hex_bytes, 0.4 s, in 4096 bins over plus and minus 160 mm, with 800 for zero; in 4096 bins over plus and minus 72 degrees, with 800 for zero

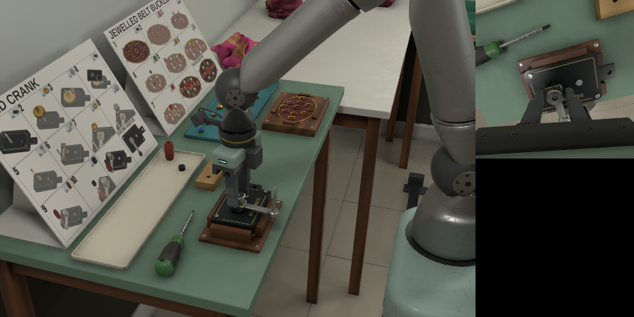R -8 649 937, 0 100 0, 47 0 88, 34. Camera 729, -1 52 86, 100 1 0

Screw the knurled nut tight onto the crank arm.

8047FF800802806245B00
